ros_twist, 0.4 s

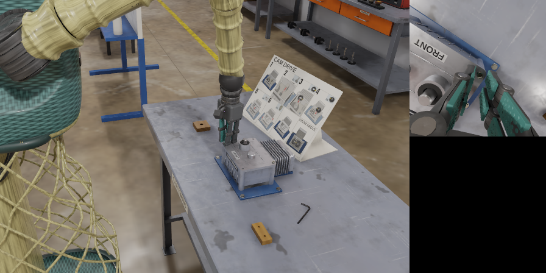R 680 -87 977, 0 0 -100, -36 93 0, 19. Base. Camera 260 -1306 1757, 22 83 -52, 97 -25 3

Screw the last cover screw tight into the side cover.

twist: {linear: {x: -0.019, y: 0.017, z: -0.001}, angular: {x: -0.01, y: 0.00, z: 2.12}}
gripper: {position: 0.019}
cmd_vel: {linear: {x: 0.000, y: 0.000}, angular: {z: 0.000}}
